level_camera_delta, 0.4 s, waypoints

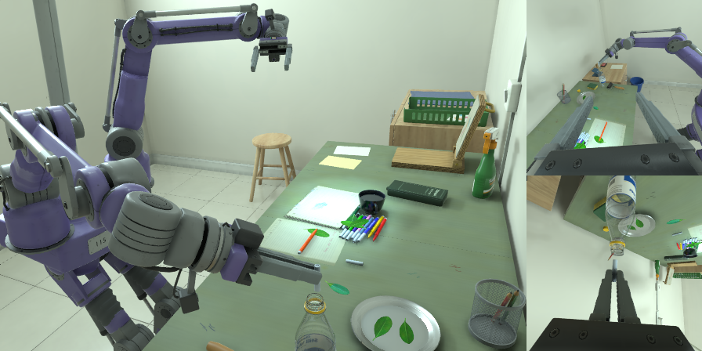R 44 354 462, 84 50 23, -27 0 96, 8. L 8 160 1116, -13 36 -93, -99 0 14, 80. Camera 617, -2 40 92, 100 6 0

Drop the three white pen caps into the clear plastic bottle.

R498509500500500500492 L500500500
